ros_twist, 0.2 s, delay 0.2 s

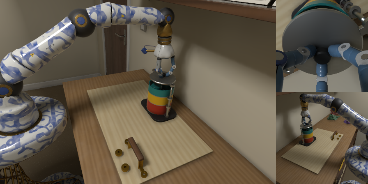R 688 -49 229, 8 -6 -99, 90 44 5, 21, tips 0 -18 146, 17 10 146, -15 9 146. Base. Camera 242 -639 589, 39 74 -54, 90 -44 5

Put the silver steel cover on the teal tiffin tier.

twist: {linear: {x: -0.005, y: -0.001, z: -0.026}, angular: {x: -0.03, y: -0.02, z: 0.04}}
gripper: {position: 0.006}
thumb: {thumb_x: 0.000, thumb_y: 0.000, thumb_z: 0.000}
index: {index_x: 0.000, index_y: 0.000, index_z: 0.000}
middle: {middle_x: 0.000, middle_y: 0.000, middle_z: 0.000}
cmd_vel: {linear: {x: 0.000, y: 0.000}, angular: {z: 0.00}}
